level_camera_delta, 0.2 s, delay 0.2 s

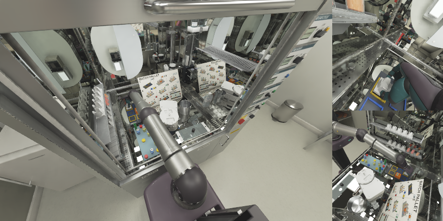R -363 722 773, -20 98 -3, -52 -8 85, 22, tips 15 21 125, 15 72 125, 6 45 63, -10 43 55, -22 42 51. Base. Camera 784, 0 72 70, 100 0 0

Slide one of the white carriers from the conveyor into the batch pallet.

R500512500500500500485t500513498i501488497m500500500r500500500l501499501 B500500500
